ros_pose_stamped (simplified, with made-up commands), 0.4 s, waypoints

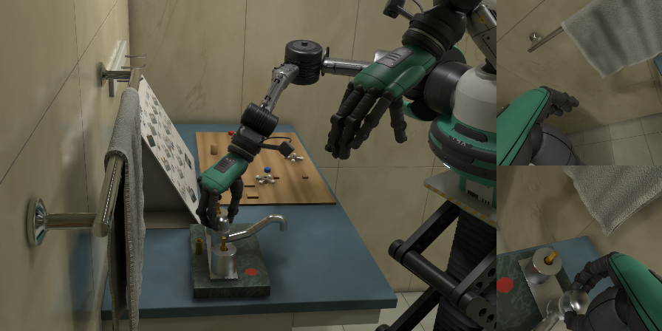R 619 -142 106, 0 0 -100, 97 25 0, 26, tips 15 26 124, 23 67 125, 6 68 125, -10 41 58, -21 40 52. L 561 206 402, 0 0 -100, -100 0 0, 96, tips 15 12 123, 21 -106 124, 4 -106 125, -13 -107 122, -28 -104 102. Base. Camera 1053 779 669, -43 -81 -39, -89 45 5
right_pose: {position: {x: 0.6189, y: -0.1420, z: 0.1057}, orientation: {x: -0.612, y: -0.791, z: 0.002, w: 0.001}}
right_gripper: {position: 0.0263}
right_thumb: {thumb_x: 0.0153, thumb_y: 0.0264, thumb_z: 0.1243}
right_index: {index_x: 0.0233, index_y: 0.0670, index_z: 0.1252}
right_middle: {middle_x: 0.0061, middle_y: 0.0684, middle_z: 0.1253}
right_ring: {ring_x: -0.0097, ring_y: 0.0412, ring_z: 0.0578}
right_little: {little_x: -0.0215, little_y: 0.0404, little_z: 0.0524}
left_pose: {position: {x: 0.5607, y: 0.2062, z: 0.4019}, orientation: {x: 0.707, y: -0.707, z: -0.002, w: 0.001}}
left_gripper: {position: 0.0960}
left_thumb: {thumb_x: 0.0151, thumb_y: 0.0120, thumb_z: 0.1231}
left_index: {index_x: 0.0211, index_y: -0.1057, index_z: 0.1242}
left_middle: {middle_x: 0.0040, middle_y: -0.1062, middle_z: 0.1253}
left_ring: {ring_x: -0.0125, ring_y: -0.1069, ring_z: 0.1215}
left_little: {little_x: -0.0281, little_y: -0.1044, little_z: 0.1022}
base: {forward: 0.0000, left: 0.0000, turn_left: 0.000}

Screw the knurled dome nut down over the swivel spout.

right_pose: {position: {x: 0.6200, y: -0.1429, z: 0.1053}, orientation: {x: -0.876, y: -0.482, z: 0.006, w: 0.000}}
right_gripper: {position: 0.0119}
right_thumb: {thumb_x: 0.0165, thumb_y: 0.0393, thumb_z: 0.1206}
right_index: {index_x: 0.0224, index_y: 0.0608, index_z: 0.1238}
right_middle: {middle_x: 0.0059, middle_y: 0.0609, middle_z: 0.1230}
right_ring: {ring_x: -0.0097, ring_y: 0.0422, ring_z: 0.0558}
right_little: {little_x: -0.0212, little_y: 0.0405, little_z: 0.0522}
left_pose: {position: {x: 0.5604, y: 0.2060, z: 0.4022}, orientation: {x: 0.707, y: -0.707, z: -0.002, w: 0.001}}
base: {forward: -0.0001, left: -0.0001, turn_left: 0.000}
